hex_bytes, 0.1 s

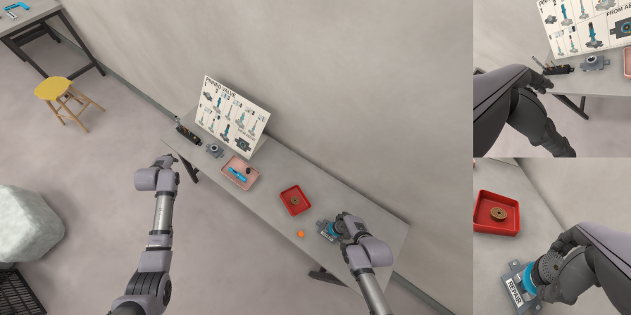R 442 909 123, 0 100 0, 14 0 99, 49, tips 15 14 124, 23 78 125, 5 79 125, -12 43 56, -28 40 50. L -276 817 339, 0 100 0, 4 0 -100, 96, tips 15 12 123, 26 -105 124, 5 -106 125, -16 -106 122, -40 -102 103. Base. Camera 1034, 0 89 45, 100 0 0

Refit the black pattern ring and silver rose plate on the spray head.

8017FE835800800800A3E800800800800800800800800800800800800800800800800800800800800800000800800800800800800800800800800800800800800800800800800
